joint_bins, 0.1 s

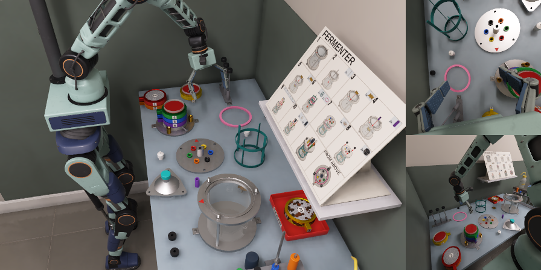R joints 21 37 42 113 -60 48 -41, 517 27 179, 18 -25 -95, -97 -19 -14, 130. Torso joints 430. Base. Camera 235 -1204 1065, 15 73 -67, 98 -20 0

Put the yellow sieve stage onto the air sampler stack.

119 134 128 124 132 128 136 245 128 128 128 128
